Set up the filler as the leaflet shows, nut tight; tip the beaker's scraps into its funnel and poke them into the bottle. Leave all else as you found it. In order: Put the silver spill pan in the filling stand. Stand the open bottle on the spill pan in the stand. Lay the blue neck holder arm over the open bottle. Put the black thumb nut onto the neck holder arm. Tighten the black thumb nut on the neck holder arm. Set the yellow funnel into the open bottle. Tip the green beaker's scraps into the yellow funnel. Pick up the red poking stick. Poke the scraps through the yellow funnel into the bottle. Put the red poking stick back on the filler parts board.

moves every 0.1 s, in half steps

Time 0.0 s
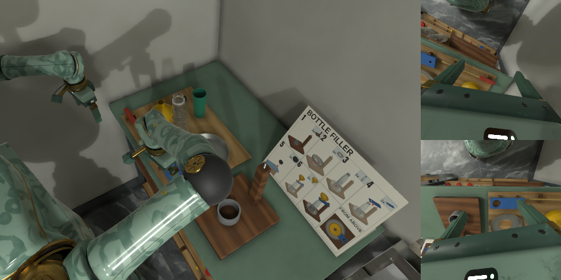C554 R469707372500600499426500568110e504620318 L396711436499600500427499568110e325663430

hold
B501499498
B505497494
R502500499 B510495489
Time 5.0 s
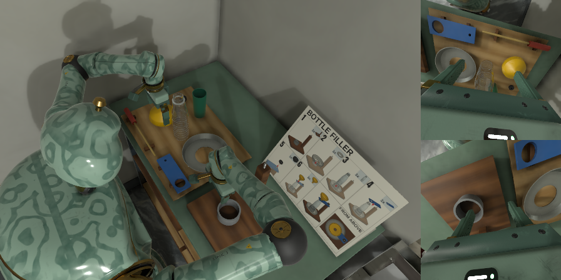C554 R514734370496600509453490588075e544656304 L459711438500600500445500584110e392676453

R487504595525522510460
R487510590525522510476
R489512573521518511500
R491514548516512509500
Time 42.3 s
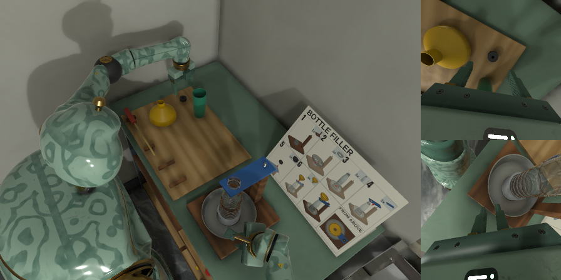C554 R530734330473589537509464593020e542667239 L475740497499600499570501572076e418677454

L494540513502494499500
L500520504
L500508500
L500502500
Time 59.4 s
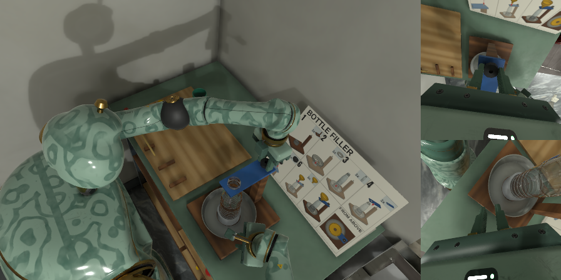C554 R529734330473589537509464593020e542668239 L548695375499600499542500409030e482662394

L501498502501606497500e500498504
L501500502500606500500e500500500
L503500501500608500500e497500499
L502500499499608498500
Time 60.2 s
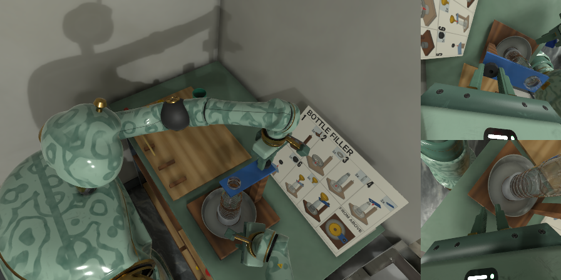C554 R529734330473589537509464593020e542668239 L548695376500600500426500432030e482663394

hold
L500500500500500500500
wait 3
L500500500500500500500
hold
hold
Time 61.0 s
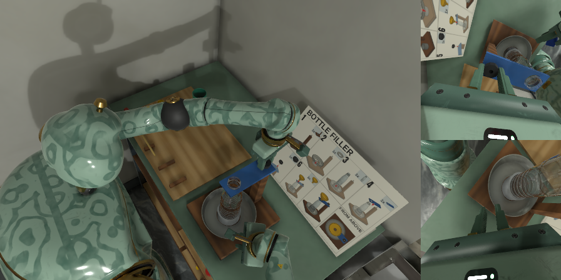C554 R529734330473589537509464593020e542668239 L548695376499600500425500434030e482663394

hold
L500500500500498500510
L500500500500492500500
L501498497499480498500
L499498496499446498500
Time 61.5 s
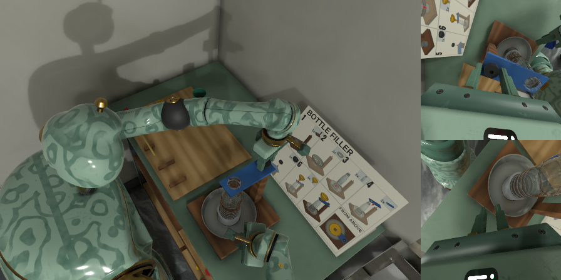C554 R530735330473589537509464593020e542668239 L548695376500600500430500429040e482663394

L497498499500412500500
L498500501500394500500
L500498500500390500500
L500498500500392500500
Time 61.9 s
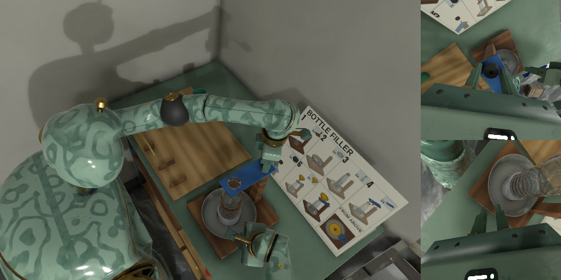C554 R530734330473589537509464593020e542668239 L548695376500600500494500400040e481660395

L500498500500392500500
L498500501500392500500
L498498501500392500500
L498498501500392500500e496476500
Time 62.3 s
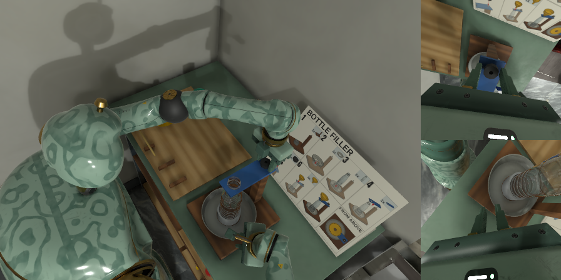C554 R530734330473589537509464593020e542668239 L548695376499600500567500426040e481656395

L500498500499392498500
L498500501499390498500
L497500499500390500500
L500498500500392500500
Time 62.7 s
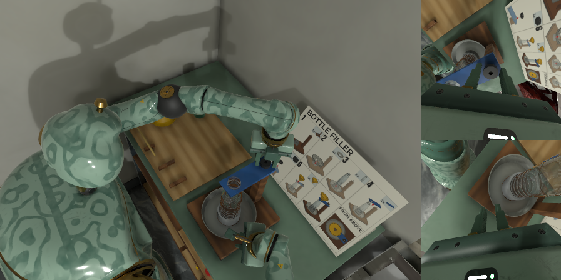C554 R530734330473589537509464593020e542668239 L548695376500600500600500497040e480652396

L499498498500392500500e500498496
L497498499498392501500
L498500501498392501500e500502500
L498498501500392500500e501506502
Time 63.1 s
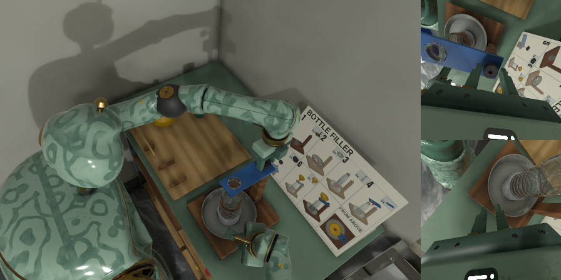C554 R530734330473589537509464593020e542668239 L548695376500600500572501569040e479651395

L497498499500392500500
L500500500500390500500e499498498
L500498500500392500500e499502498
L497500499500392500500
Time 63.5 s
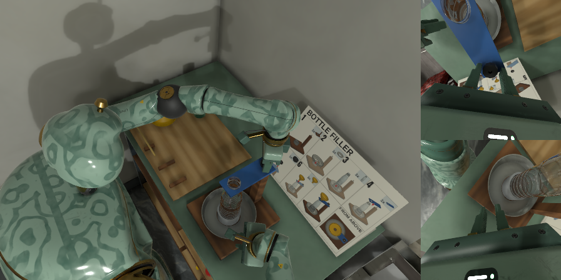C554 R530734330473589537509464593020e542668239 L548695376500600500501500600040e480652395

L497500499500392500500e497502503
L500498500500390500500
L500498500500390500500e499502498
L500498500499392498500
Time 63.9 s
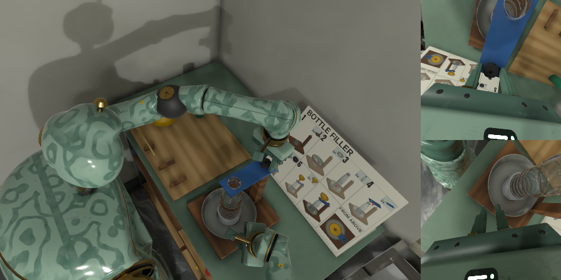C554 R530735330473589537509464593020e542668239 L548695375499600500428500570040e480651395

L498500501499392498500e498498507
L498498501500392500500
L497500499500400500500
L499498498500436500500
